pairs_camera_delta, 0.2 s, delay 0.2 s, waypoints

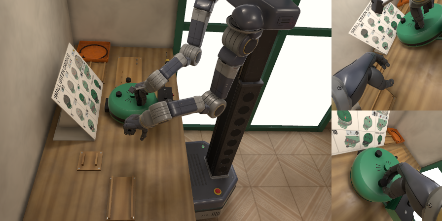R -120 -44 1439, -7 72 69, -49 -63 60, 15, tips 11 31 123, 24 65 124, 6 59 123, -10 43 55, -22 42 50. L -121 99 1226, -8 72 69, 82 44 -36, 41, tips 15 -19 125, 24 -74 125, 6 -75 125, -10 -40 66, -21 -39 59. Base. Camera 1092, 8 -72 -69

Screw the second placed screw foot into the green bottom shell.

R: position x=-2 y=+0 z=-3 rotation rx=-0.4 ry=+4.3 rz=+3.9 grip=-15 thumb thumb_x=+11 thumb_y=+9 thumb_z=-2 index index_x=-2 index_y=-7 index_z=-2 middle middle_x=+0 middle_y=-1 middle_z=+0 ring ring_x=+0 ring_y=-1 ring_z=+0 little little_x=+0 little_y=+0 little_z=+0 | L: position x=-1 y=+1 z=+0 grip=+1 thumb thumb_x=+0 thumb_y=+0 thumb_z=+0 index index_x=+0 index_y=-1 index_z=+0 middle middle_x=+0 middle_y=+0 middle_z=+1 ring ring_x=+0 ring_y=+0 ring_z=+0 little little_x=+1 little_y=+0 little_z=-1 | base forward=+0 left=+0 turn_left=+0.0
